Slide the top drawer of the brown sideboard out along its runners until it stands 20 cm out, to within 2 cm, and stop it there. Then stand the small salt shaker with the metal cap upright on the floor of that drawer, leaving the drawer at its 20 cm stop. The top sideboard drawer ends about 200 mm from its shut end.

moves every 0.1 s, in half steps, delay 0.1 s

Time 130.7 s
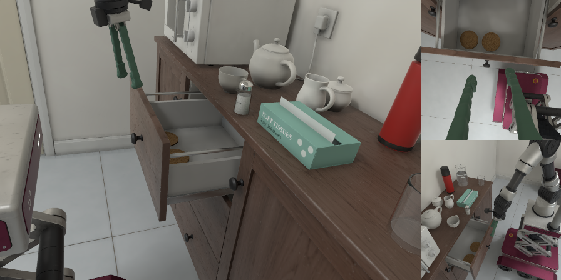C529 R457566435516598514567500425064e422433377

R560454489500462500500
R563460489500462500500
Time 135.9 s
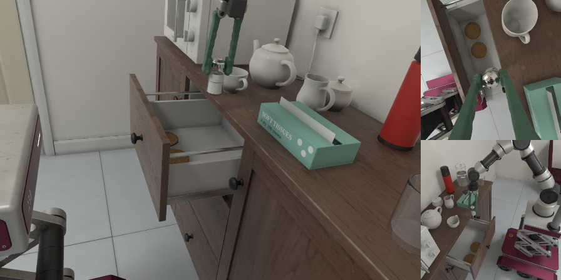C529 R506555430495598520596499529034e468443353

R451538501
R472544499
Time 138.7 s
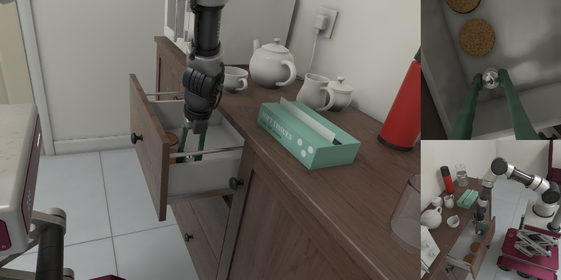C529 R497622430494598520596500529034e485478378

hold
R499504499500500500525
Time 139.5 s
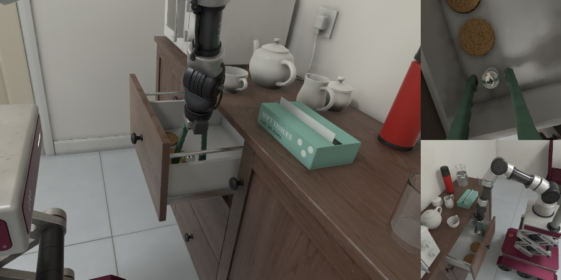C529 R497621430494598520596500529060e485478378

R499440499
R499426499
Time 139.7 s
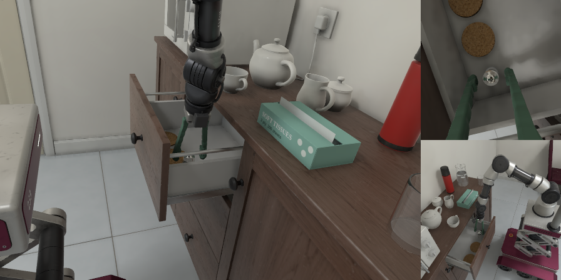C529 R497616430494598520596500529060e484475376

R496414499
R496402499
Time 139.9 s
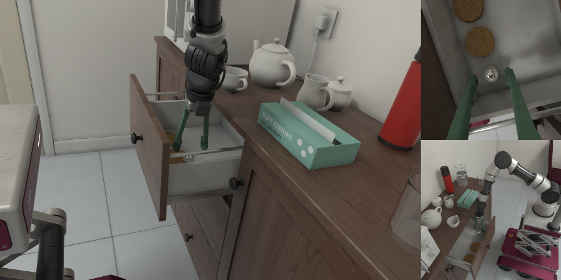C529 R497607430494598520596500529060e482469373

R491398498
R491398498
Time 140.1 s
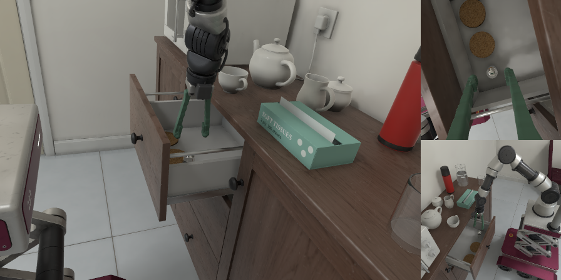C529 R497597430495598520596499529060e479462369

R490402496
R490408496
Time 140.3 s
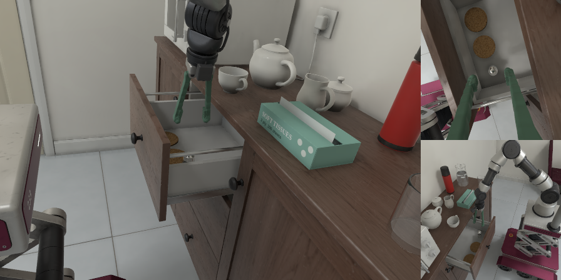C529 R496586430495598520596499529060e475455365

R490416496
R491426498
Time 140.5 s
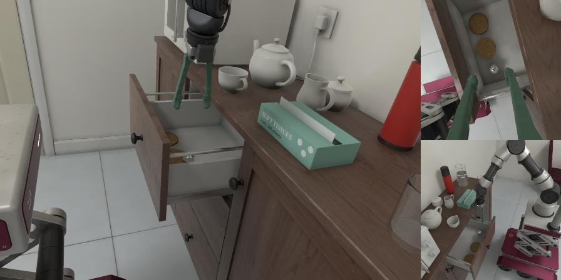C529 R495578429495598520596499529060e471449360

R491436498
R491446498
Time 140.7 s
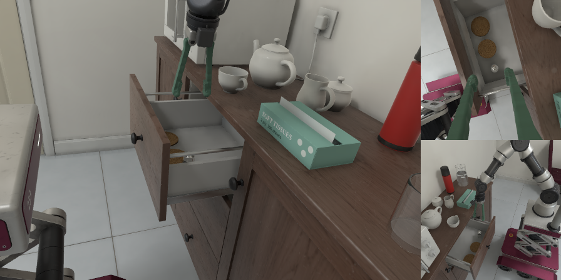C529 R494570429495598520596499529060e467444357

R493456499
R496470499
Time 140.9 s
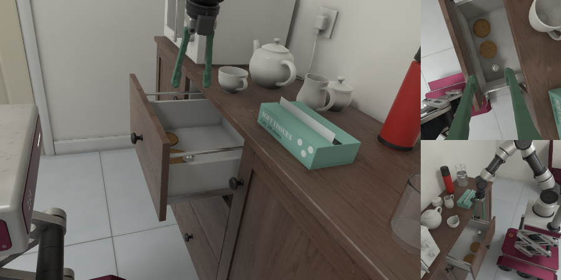C529 R494563429495598520596499529060e464442355

R496486499
hold
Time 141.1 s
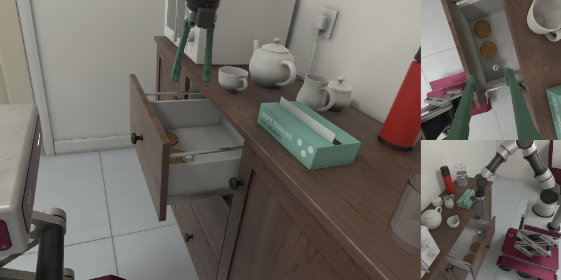C529 R493560429494598520596500529060e463440354

hold
hold
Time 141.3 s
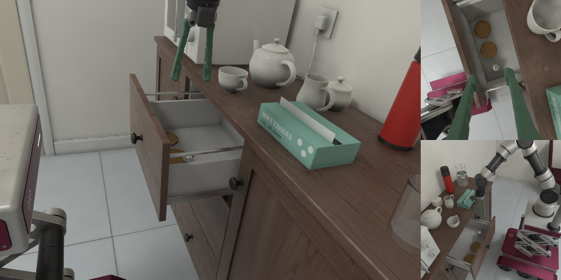C529 R493560429494598520596500529060e463440353

hold
hold
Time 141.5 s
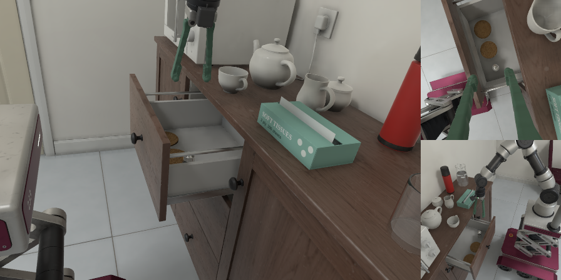C529 R493560429494598520596500529060e463440353

hold
hold
